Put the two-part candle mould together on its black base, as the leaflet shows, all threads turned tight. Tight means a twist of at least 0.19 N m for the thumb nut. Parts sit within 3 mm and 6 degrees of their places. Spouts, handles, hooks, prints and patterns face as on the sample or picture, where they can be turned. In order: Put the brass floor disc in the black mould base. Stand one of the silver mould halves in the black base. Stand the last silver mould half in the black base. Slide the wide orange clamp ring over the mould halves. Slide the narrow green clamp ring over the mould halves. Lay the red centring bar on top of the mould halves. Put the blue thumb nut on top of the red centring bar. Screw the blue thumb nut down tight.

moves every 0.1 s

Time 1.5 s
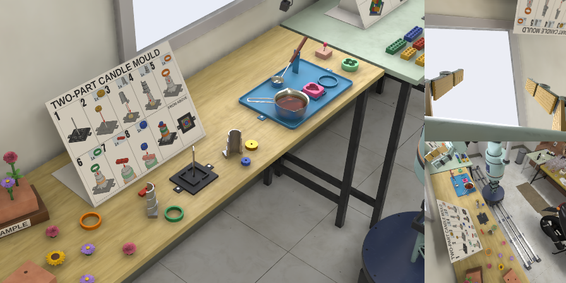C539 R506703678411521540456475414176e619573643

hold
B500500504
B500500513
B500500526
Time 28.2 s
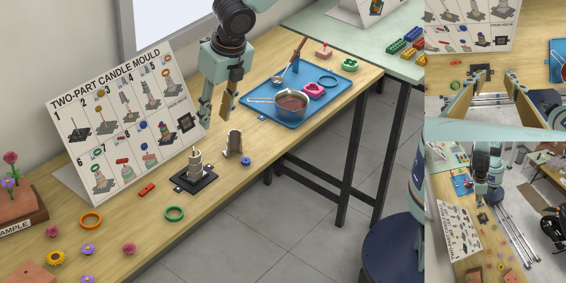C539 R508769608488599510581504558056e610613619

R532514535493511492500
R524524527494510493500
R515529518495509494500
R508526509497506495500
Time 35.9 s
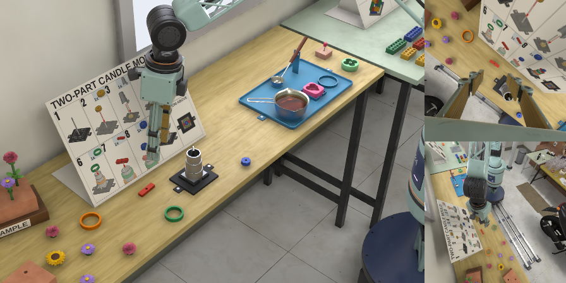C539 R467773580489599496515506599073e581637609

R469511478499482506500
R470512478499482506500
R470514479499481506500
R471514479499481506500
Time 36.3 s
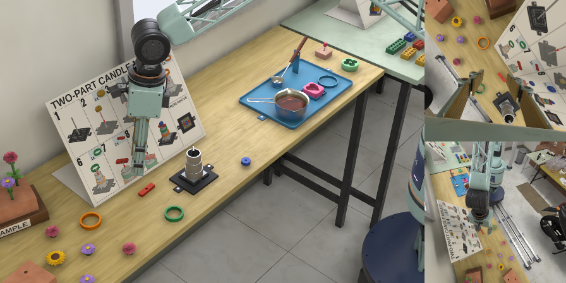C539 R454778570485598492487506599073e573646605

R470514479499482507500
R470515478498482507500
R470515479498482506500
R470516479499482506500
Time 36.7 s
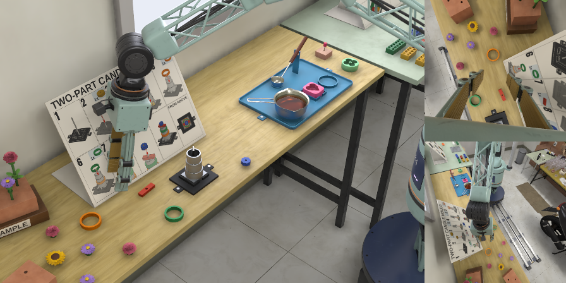C539 R442784561481597486460506592073e565657602

R471517479499482506500
R472518479498482506500
R472519480498481506500
R473521481498482506500
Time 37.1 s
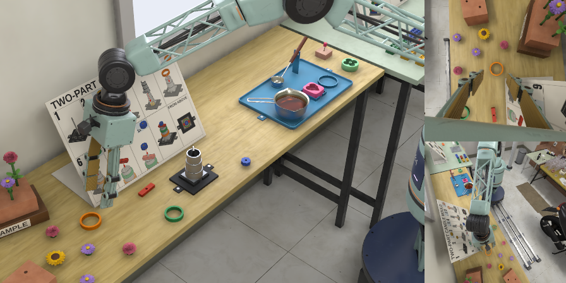C539 R432790553480596481439503579073e557672599

R476523482498483506500
R483521488499488505500
R491516494499494504500
R497508497
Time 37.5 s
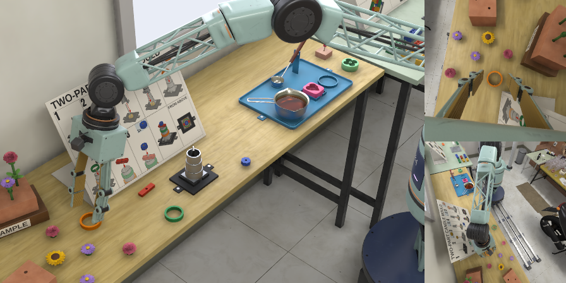C539 R424799548479595476425500566073e551684597

R499503499499499502500
hold
hold
R500509500500501500496
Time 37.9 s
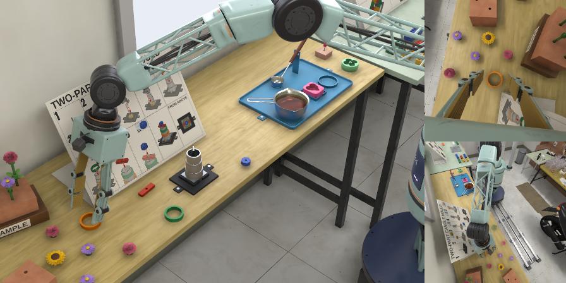C539 R424799547478595476425500566073e551683597

R500518501
R500521500
R500514500
R500507500
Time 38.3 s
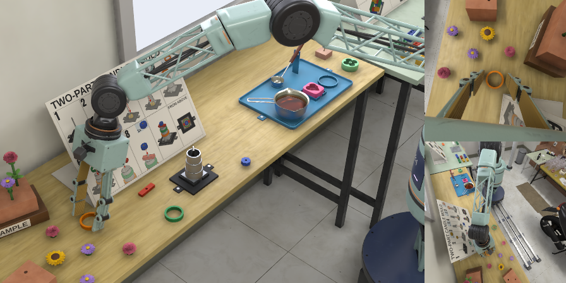C539 R424806547478595476425500566069e550686597

hold
hold
hold
R500500500500500500460
R500500500500500500460
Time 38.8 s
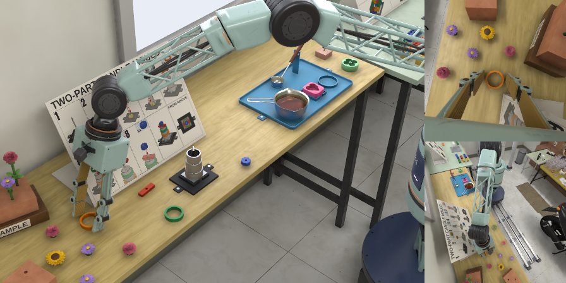C539 R424806548478595476425500566069e550686597

R500500500500500500460
R500500500500500500460
R500500500500500500460
R500500500500500500490
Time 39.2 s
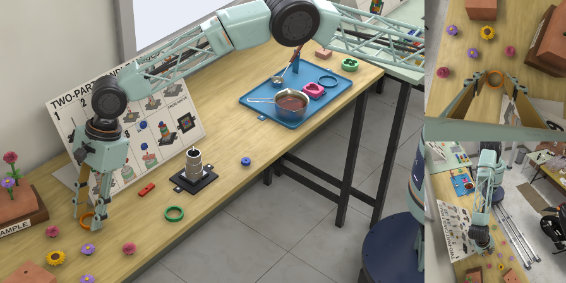C539 R424806548478595476425500566055e550686597

R500500500500500500490
R500500500500500500490
R501499500
R502490501
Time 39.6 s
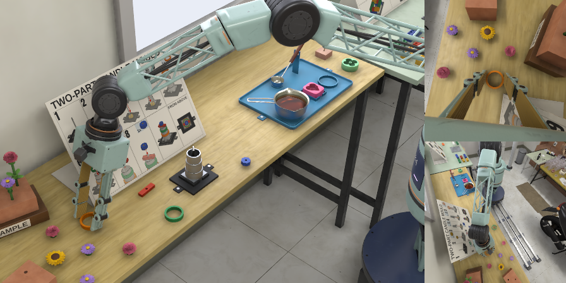C539 R424806548478595476425500566054e550686597

R506479504
R518469512500499500500
R530466519
R538466524
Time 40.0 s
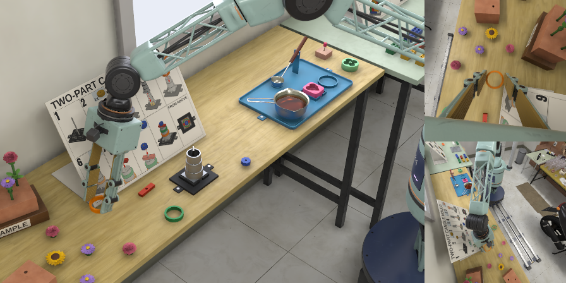C539 R431795552476594475425499566054e557671600

R540470525
R541473526501499497500
R542473526
R542475527
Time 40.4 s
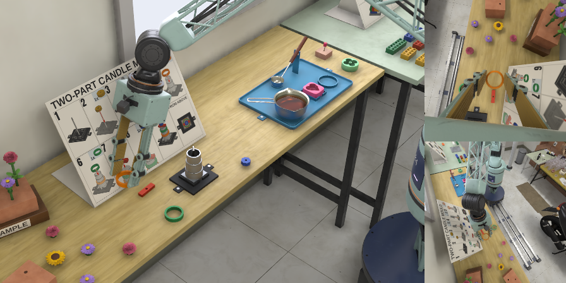C539 R451781565476594475425498566054e571648608

R542476527501499497500
R542476527501498497500
R543477527
R543480527
